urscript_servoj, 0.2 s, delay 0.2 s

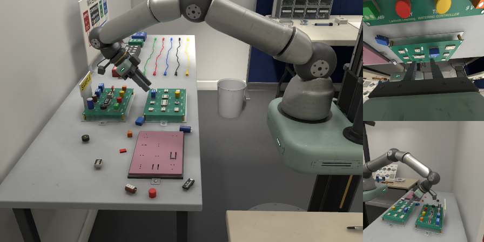R joints 4 61 -19 59 4 101 -20, 559 -152 93, -65 0 -76, 0 -100 0, 36. Torso joints 448. Base. Camera 409 906 559, 2 -87 -50, -100 -2 0
servoj([0.0698, 1.0587, -0.3303, 1.0264, 0.0729, 1.7691, -0.3491])
rq_move(172)
set_torso([0.448])
set_base([0.000, 0.000, 0.0000])

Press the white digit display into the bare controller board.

servoj([-0.0756, 0.9474, -0.2783, 1.1647, 0.1574, 1.5543, -0.1979])
